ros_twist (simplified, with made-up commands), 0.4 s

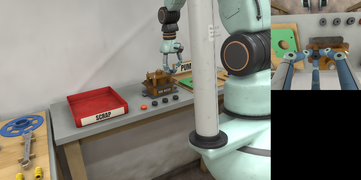R 385 -1 108, -1 0 -100, 53 85 0, 19, tips 0 -18 146, 15 9 146, -15 8 146. Base. Camera -411 515 408, 86 -35 -38, -41 -91 -9

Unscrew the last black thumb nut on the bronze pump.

twist: {linear: {x: 0.000, y: -0.001, z: 0.001}, angular: {x: 0.03, y: 0.00, z: 2.22}}
gripper: {position: 0.004}
thumb: {thumb_x: 0.000, thumb_y: 0.000, thumb_z: 0.000}
index: {index_x: 0.000, index_y: 0.000, index_z: 0.000}
middle: {middle_x: 0.000, middle_y: 0.000, middle_z: 0.000}
cmd_vel: {linear: {x: 0.000, y: 0.000}, angular: {z: 0.000}}
